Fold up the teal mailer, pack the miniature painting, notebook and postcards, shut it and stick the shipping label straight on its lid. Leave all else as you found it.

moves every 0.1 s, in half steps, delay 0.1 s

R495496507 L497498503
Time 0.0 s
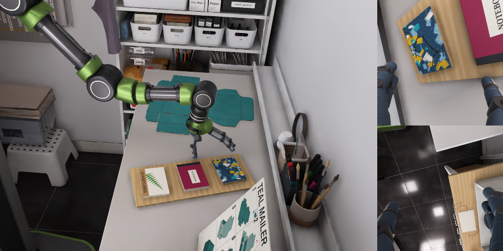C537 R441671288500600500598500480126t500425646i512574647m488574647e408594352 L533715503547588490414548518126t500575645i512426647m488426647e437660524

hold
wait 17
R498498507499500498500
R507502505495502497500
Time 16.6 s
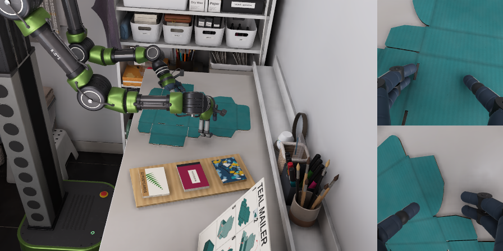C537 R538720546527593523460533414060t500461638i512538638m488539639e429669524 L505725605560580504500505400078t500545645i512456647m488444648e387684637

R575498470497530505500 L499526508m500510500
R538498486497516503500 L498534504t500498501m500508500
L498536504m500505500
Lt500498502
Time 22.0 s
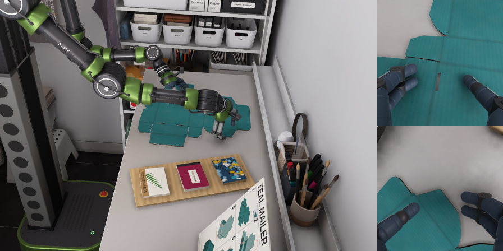C537 R552724545527595515440528426060t500461638i512538638m488538639e442659526 L509726614566575505498508400070t500544645i512457647m488457646e387684637

R503518510 Lt500508501m500497501
R501508517
R501508520
R503506521 Lt500509501
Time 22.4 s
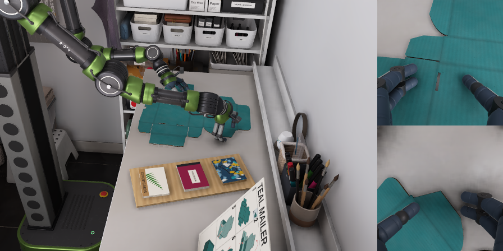C537 R552727547527595515440528426060t500461638i512538638m488537638e444657527 L509726614566575505498508400070t500544646i512457647m488457647e387684637

R503506521
R503506521m500502502 Lt500510500m500497500
R503506521
R500506518 Lm500496500
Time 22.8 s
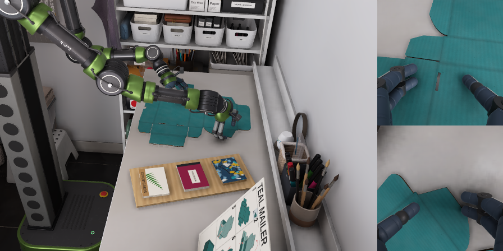C537 R553726550527595514440528425061t500461638i512538638m488540638e444657528 L509726614566575505498508400070t500544646i512457647m488457647e387684637

hold
R496504514m500496501 Lt500511500
R496498514m500495501
R497492515m500494501 Lt500512500
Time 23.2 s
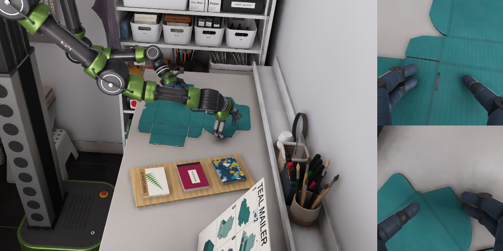C537 R553726550527595514440528425062t500461638i512538638m488543639e445656528 L509726614566575505498508400070t500543645i512457647m488456646e387684637

R497486515m500492500 Lm500496501
R499482517m500489499 Lt500512500
R500480518m500487498
R501482523m500485498 Lt500513500
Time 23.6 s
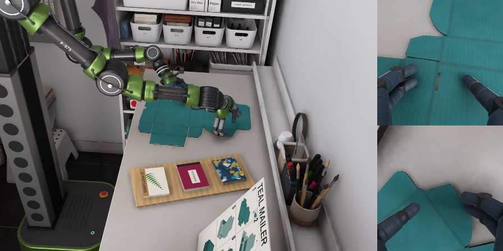C537 R553723551527595514440528425064t500461638i512538638m488546640e443657529 L509726614566575506499508400070t500544645i512457647m488457646e387684637

R499484527m500484497
R500486531m500482496
R502488524m500495499
R503492516m500505501
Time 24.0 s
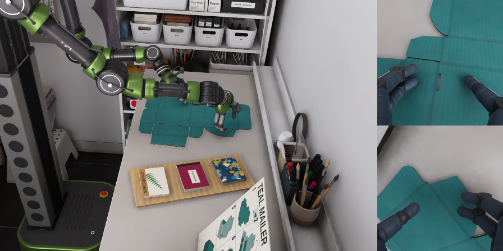C537 R553721556527595515440528425056t500461638i512538638m488531637e443658530 L509726615566575506499508400072t500546645i512457647m488457647e387684637

Rm500507501 Lm500494500
R499486493502500496500
R495468475502498487500m500503500 Lt500511501
R485468455509492471500 Lm500494501
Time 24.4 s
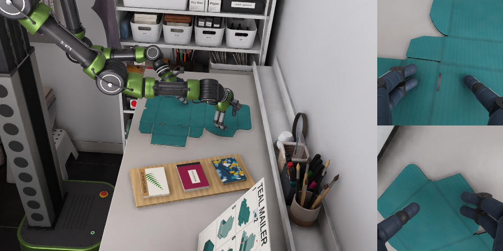C537 R553718556528595515440530426059t500461638i512538638m488537638e443658531 L509726615566575506499508400072t500546645i512457647m488457646e387684637

R477488436517486449500
R475508437517486446500 Lt500511500
R484510456512492461500
R496504480506496482500 Lm500495500
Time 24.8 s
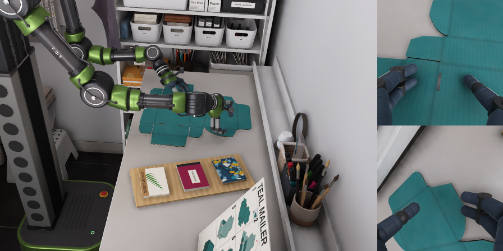C537 R550716547550583525456549425060t500461638i512538638m488538638e430668525 L509726614566575505499508400072t500545646i512457647m488456647e387684637

hold
hold
hold
R513520502494504524500
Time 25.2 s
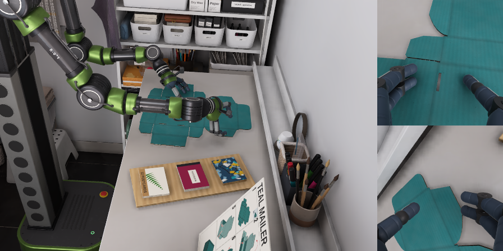C537 R550716546553580527459552425060t500461638i512538638m488538638e428670524 L509726614566575505499508400072t500545646i512457647m488456647e387684637

R524538503486510546500
R528546505484512553500 Lt500511499m500496500
R522546505485510544500 Lm500497500
R513540502489506528500
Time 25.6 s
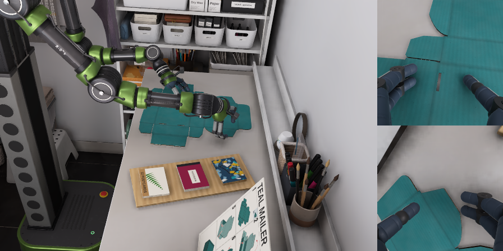C537 R553722546534592519445536425060t500461638i512538638m488538638e437663525 L509726614566575505499508400073t500545645i512457647m488454646e387684637

R505532503 Lm500498500
R501520504
R502510512 Lt500510500
R501508517m500501501 Lm500498501
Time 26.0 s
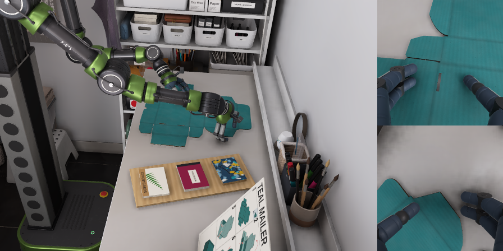C537 R553727547527595515441528425059t500461638i512538638m488537638e445655526 L509726614566575505499508400073t500545645i512457647m488455646e387684637

R501506520 Lm500499501
R501506520
R501506520m500502502
R501506520 Lt500510501m500500501
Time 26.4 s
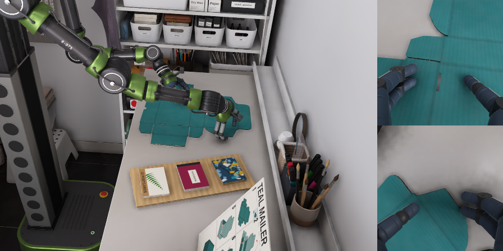C537 R554727550526595515441528425059t500461638i512538638m488537637e446655528 L509726614566575506499508400073t500545645i512457647m488455646e387684637

R500508521m500501502
hold
R496510514m500497502
R495510512m500495501 Lm500502500
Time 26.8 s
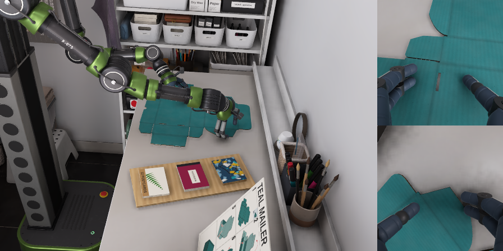C537 R555726551527595514441528424062t500461638i512538638m488543639e447654529 L509726614566575505499508400072t500544646i512457647m488454647e387684637

R495508512m500494501
R495502512m500492501 Lm500503500
R495494515m500491501
R496488517m500490500
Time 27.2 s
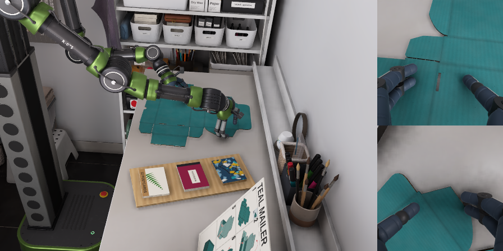C537 R555726551527595514442527424063t500461638i512538638m488544640e447654529 L509726614566575505499508400072t500545646i512457647m488454647e387684637

R497484518m500488499 Lt500511500m500504500
R498482520m500486498
R498484520m500484497 Lt500511500
R502486514m500497499 Lm500504501
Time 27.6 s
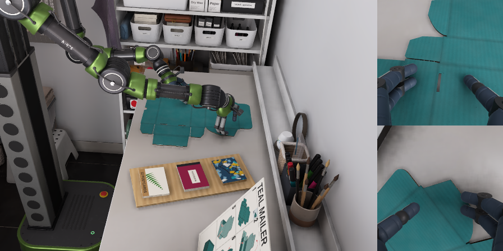C537 R554723554527595515441528424058t500461638i512538638m488535639e445656530 L509726615566575505499508400073t500546646i512457647m488456646e387684637

R501488510m500504500 Lm500503501
R502490509m500506500 L495530497507500505500t500508500
R502492509 Lt500507500
R502492512
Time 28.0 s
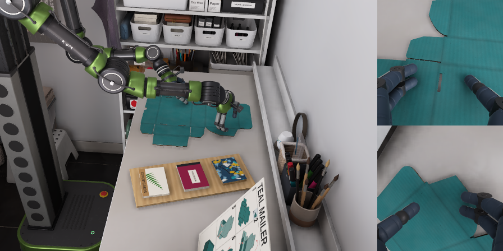C537 R554721556527595515441528425059t500461638i512538638m488536639e445656531 L509726615566575506500508400074t500547646i512457647m488456647e387684637

R502494512m500501500 Lt500507500
R502496509 Lt500507500
Lt500506500m500502500
hold
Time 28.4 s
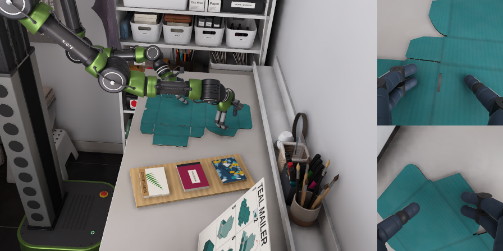C537 R554720558527595515441528425060t500461638i512538638m488537638e445656531 L509726615566575506500508400073t500547645i512457647m488456647e387684637

R499498498
R497486490502498496500 Lt500506501
R493474477504496489500
R491472465506494479500 Lm500504501
R488480458509492471500
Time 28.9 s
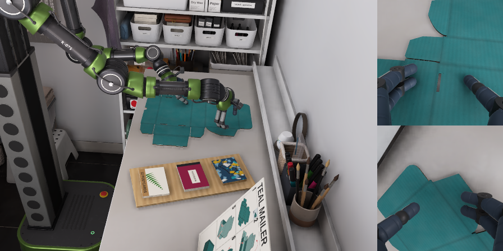C537 R554717557529594516442530424060t500461638i512538638m488538638e443658530 L509726614566575506500508400073t500546645i512457647m488455646e387684637

R483498452514490461500 Lt500506501
R481510450516488457500
R486512462513492466500
Lt500506500m500505500
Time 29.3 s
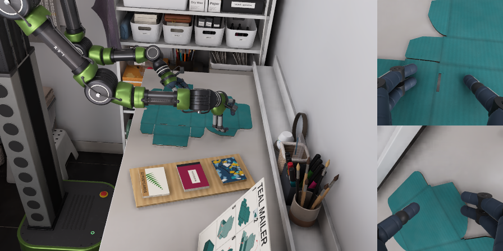C537 R552715549546585524454546424060t500461638i512538638m488538638e433666525 L509726614566575506500508400073t500546646i512457647m488455647e387684637

Lt500506500
hold
hold
Lt500505500m500505500
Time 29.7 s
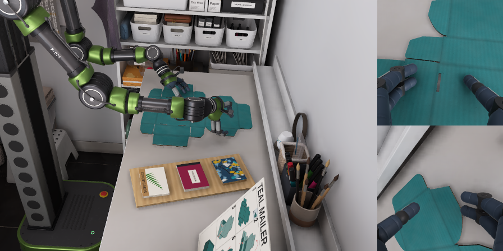C537 R551716547553580528460552425060t500461638i512538638m488538638e430668524 L509726614566575506500508400073t500546645i512457647m488455647e387684637

hold
R502502499
Lt500504501
R502502499 Lm500506501
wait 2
R506510500496502511500 Lm500507500
R513520502491504523500 Lt500504501
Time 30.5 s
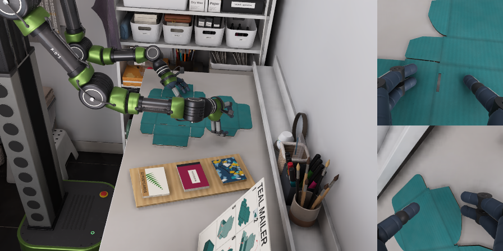C537 R551716546553581527460552425060t500461638i512538638m488538638e430668524 L509726614566575506500508400073t500546645i512457647m488455647e387684637

R517526504489506533500
R517528504487506534500
R515526503487508534500 Lm500507500
R515524503489508533500
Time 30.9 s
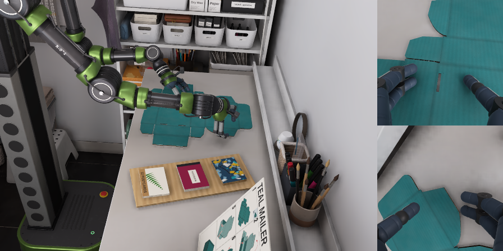C537 R553721547538590521449539423060t500461638i512538638m488538638e437663525 L509726614566575506500508400073t500546646i512457647m488455647e387684637

R511522501491506523500
R507520502 Lm500508500
R503518500 Lt500503501
R503516500
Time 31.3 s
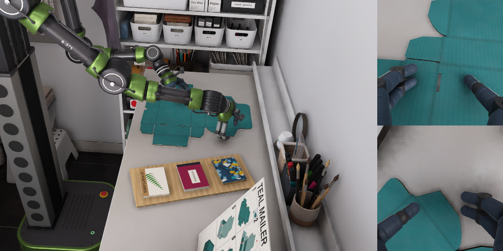C537 R555725547526595515442528424060t500461638i512538638m488538638e446654526 L509726614566575506499508400073t500546646i512457647m488455647e387684637

R501516502
R501514502
R501510507 Lt500503500
R500508513m500501501
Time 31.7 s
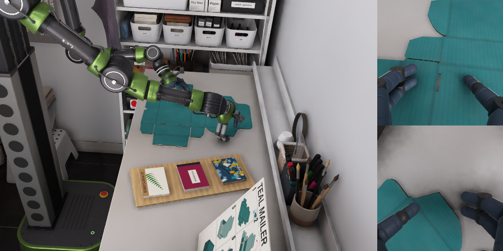C537 R555727547526595515442528424059t500461638i512538638m488537638e448653526 L509726614567574505499508400072t500545646i512457647m488456647e387684637

R501508517
R501508520
R500508521m500502502
R500508521 Lt500503501
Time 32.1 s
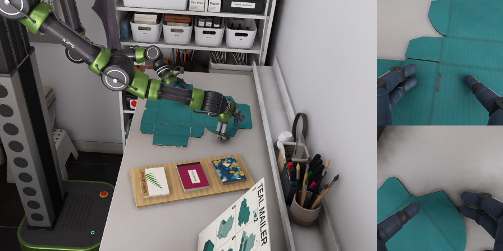C537 R555727550526595515442528423059t500461638i512538638m488537638e449652527 L509726614566574506500508400072t500545645i512457647m488456647e387684637

R500508521
R498508520 Lm500508500
R497510518503500500500m500500502
hold
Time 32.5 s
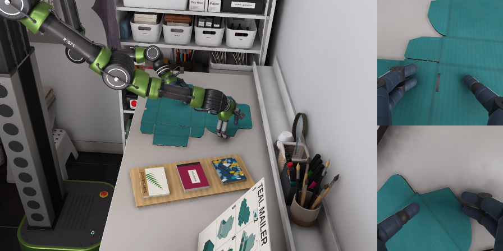C537 R556726552527595514442528423061t500461638i512538638m488541638e449651529 L509726614567574506499508400071t500544645i512457647m488456647e387684637

R495510512m500497502
Rm500496502
R493510511m500494502
R493510511 Lt500505501
R495506512m500493501
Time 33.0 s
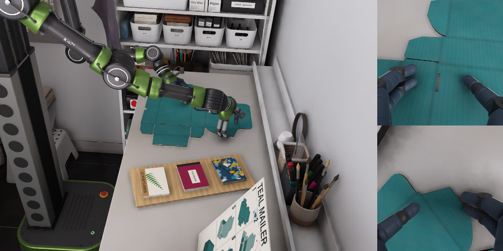C537 R556726552526595515443528423062t500461638i512538638m488542639e450651529 L509726614566574506499508400071t500544645i512457647m488456647e387684637

R496502514m500492501
R495498515m500491500
R495496515m500490500
R495494515m500488499
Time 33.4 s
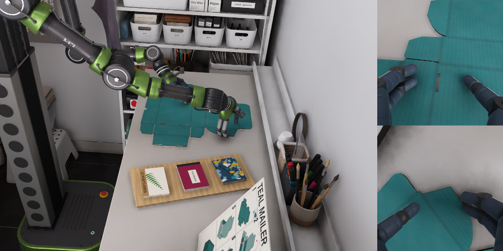C537 R556725552526595515443528423062t500461638i512538638m488543640e449651529 L509726614566575506499508400071t500544645i512457647m488456647e387684637

R495492515m500487498
R496492517m500486497 Lt500506501
R494494518m500485497
R496494520m500484496
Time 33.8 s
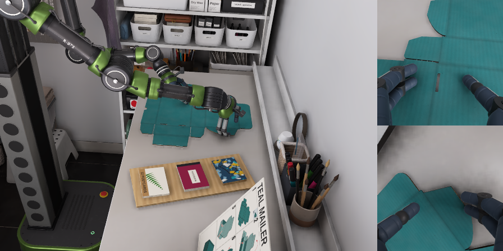C537 R556724552527595515443528423063t500461638i512538638m488543640e448653529 L509726614566575506499508400071t500544646i512457647m488456647e386684637

R496496520m500484496
R496496520m500484496
R496496520m500484496 Lt500508500
R495496522m500485497
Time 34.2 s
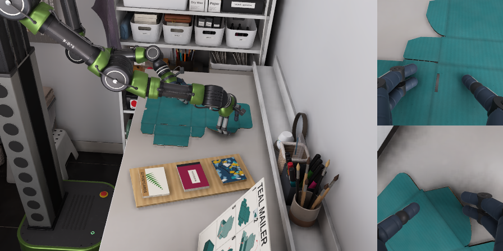C537 R556722553527595515444528422061t500461638i512538638m488540639e448653529 L509726614566575506499508400069t500543646i512457647m488457647e386684637

R495498522m500485497
R495500522 Lt500509501m500505500
R494500521
R495500522m500485498
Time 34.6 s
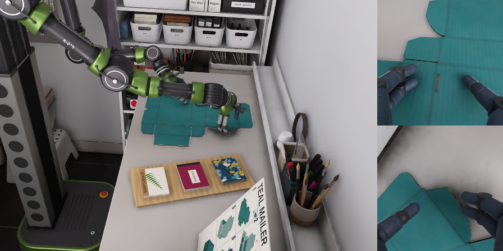C537 R556721554527595515443528422060t500461638i512538638m488539638e447653530 L509726614566575506500508400069t500543645i512457647m488457646e386684637

R495502522 Lt500511500
R495502522 Lm500504500
R495504522m500487499
R495504522 Lt500512500m500503500
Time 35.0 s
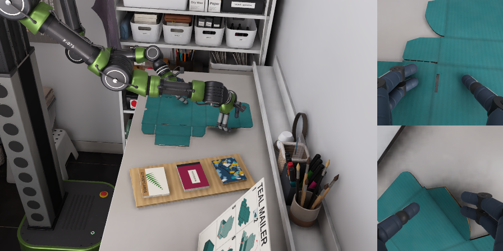C537 R556720555527595515443528422059t500461638i512538638m488537637e448653530 L509726614566574506500508400069t500543646i512457647m488458646e386684637

R495506522 Lm500502500
R495506522m500488500
R495508522 Lt500513500
Lm500501501
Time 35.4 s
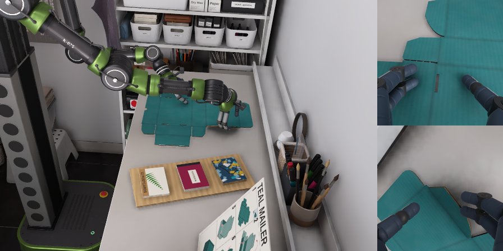C537 R556719556526595515443528423059t500461638i512538638m488537637e448653531 L509726614566574506500508400069t500543645i512457647m488458646e387684637

Rm500489501 Lt500514500
Lm500500501
hold
Lt500515500
R495514515m500490501 Lm500499500
R493508511504502499500 Lt500515499
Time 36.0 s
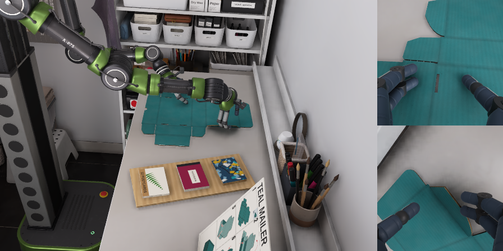C537 R556718556526595514443527422059t500461638i512538638m488537638e448653531 L509726614566574506500508400069t500543645i512457647m488458647e387684637

R492500506506500495500m500490501 Lt500516499m500498500
R493492501506500492500m500491501
R493488495505500490500 Lm500497501
R494486490505500490500m500494500 Lm500496501
